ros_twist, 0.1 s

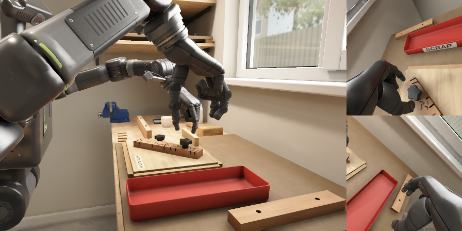R 401 -406 255, 0 0 -100, 100 0 0, 66, tips 15 6 124, 24 88 126, 6 87 125, -10 40 66, -21 39 60. L 505 -117 150, 0 -1 -100, -51 86 -1, 32, tips 15 -14 124, 15 -79 125, 7 -44 74, -10 -41 66, -21 -39 59. Base. Camera 203 -804 332, 35 92 -18, 94 -35 0

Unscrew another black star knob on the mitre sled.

right_twist: {linear: {x: 0.000, y: 0.000, z: 0.000}, angular: {x: 0.00, y: 0.00, z: 0.00}}
right_gripper: {position: 0.067}
right_thumb: {thumb_x: 0.000, thumb_y: 0.000, thumb_z: 0.000}
right_index: {index_x: 0.000, index_y: 0.000, index_z: 0.000}
right_middle: {middle_x: 0.000, middle_y: 0.000, middle_z: 0.000}
right_ring: {ring_x: 0.000, ring_y: 0.000, ring_z: 0.000}
right_little: {little_x: 0.000, little_y: 0.000, little_z: 0.000}
left_twist: {linear: {x: 0.006, y: 0.003, z: -0.109}, angular: {x: 0.08, y: -0.04, z: -0.02}}
left_gripper: {position: 0.033}
left_thumb: {thumb_x: 0.000, thumb_y: 0.000, thumb_z: 0.000}
left_index: {index_x: 0.000, index_y: 0.000, index_z: 0.000}
left_middle: {middle_x: 0.000, middle_y: 0.000, middle_z: 0.000}
left_ring: {ring_x: 0.000, ring_y: 0.000, ring_z: 0.000}
left_little: {little_x: 0.000, little_y: 0.000, little_z: 0.000}
cmd_vel: {linear: {x: 0.000, y: 0.000}, angular: {z: 0.00}}
